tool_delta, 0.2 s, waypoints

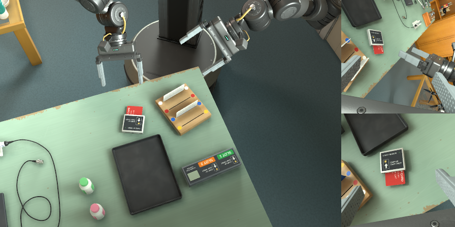R -151 974 642, 9 78 -62, -100 9 -2, 110. L 75 875 665, -82 47 -33, -58 -69 44, 110. Camera 1105, 0 88 47, 100 0 0

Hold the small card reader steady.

R507481546490492502500 L499509511503493483500
